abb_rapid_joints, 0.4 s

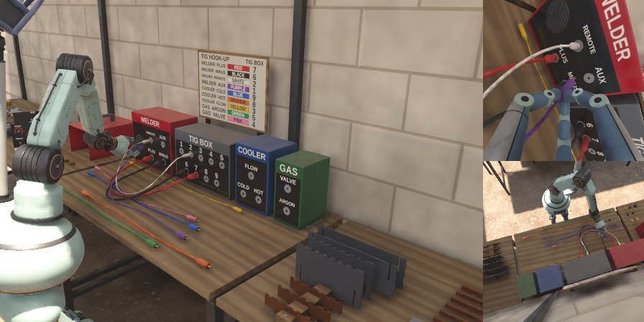R joints -38 33 120 31 -47 42, 526 324 151, 87 24 -44, 45 -77 46, 6, tips 0 -13 146, 7 4 144, -9 7 146. Torso joints 276. Base. Camera -529 -1393 782, 68 66 -33, 70 -71 1
MoveAbsJ [-38.1,32.6,119.7,31.1,-46.7,42.1], vmax, fine, tool0;
g_MoveTo 6.1;
Set_thumb [0.0,-13.2,145.6];
Set_index [7.1,3.9,143.5];
Set_middle [-9.2,7.4,145.7];
Set_torso [276.0];
Set_base [0.0,0.0,0.0];

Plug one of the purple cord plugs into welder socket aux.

MoveAbsJ [-39.3,34.0,106.5,64.4,-38.7,18.3], vmax, fine, tool0;
g_MoveTo 0.0;
Set_thumb [0.0,-9.8,144.4];
Set_index [5.8,3.0,143.1];
Set_middle [-5.5,3.0,143.3];
